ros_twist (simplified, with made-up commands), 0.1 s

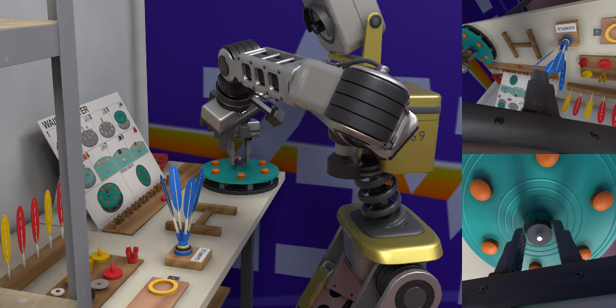R 206 -519 71, 0 0 -100, -97 -24 0, 38. L 310 99 292, 6 -57 -82, 77 55 -33, 0. Base. Camera 416 1164 582, -10 -95 -28, -99 11 1

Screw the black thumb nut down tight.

right_twist: {linear: {x: 0.002, y: 0.008, z: 0.000}, angular: {x: 0.01, y: 0.00, z: 1.95}}
right_gripper: {position: 0.038}
left_twist: {linear: {x: 0.000, y: 0.000, z: 0.000}, angular: {x: 0.00, y: 0.00, z: 0.00}}
left_gripper: {position: 0.000}
cmd_vel: {linear: {x: 0.000, y: 0.000}, angular: {z: 0.00}}
